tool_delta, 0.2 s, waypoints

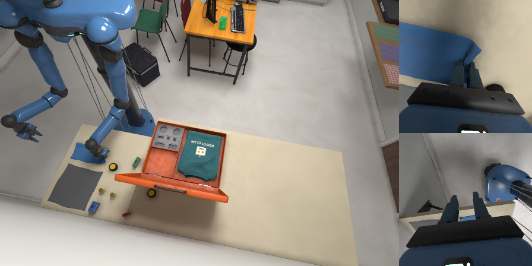R -1016 1237 530, 0 100 0, 17 0 98, 35. L -612 1363 451, -5 100 1, 98 5 -18, 13. Base. Camera 1377, 5 90 43, 100 -5 0

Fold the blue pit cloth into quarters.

R500500500 L501498503500500500493 B500500500
